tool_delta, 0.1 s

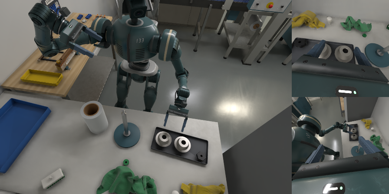R -203 388 563, 84 54 -9, -10 -1 -100, 110. L 185 797 391, -29 47 -84, -94 4 34, 92. Base. Camera 938, 3 80 60, 100 -3 0

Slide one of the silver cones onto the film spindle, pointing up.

R500500500 L469520511494489499500 B500500500
